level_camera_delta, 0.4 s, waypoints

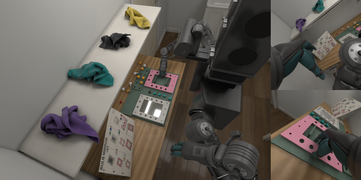R 151 1214 952, 6 100 1, -33 3 -94, 43, tips 17 22 127, 25 81 129, 1 79 132, -16 78 125. L 140 676 120, 0 100 0, 93 0 -36, 96, tips 15 12 123, 21 -106 124, 4 -106 125, -13 -107 122. Base. Camera 1250, -9 84 54, 99 11 0

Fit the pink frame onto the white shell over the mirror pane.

R500490500500500500485t499527494i498493500m501491498r501487498 L500500500
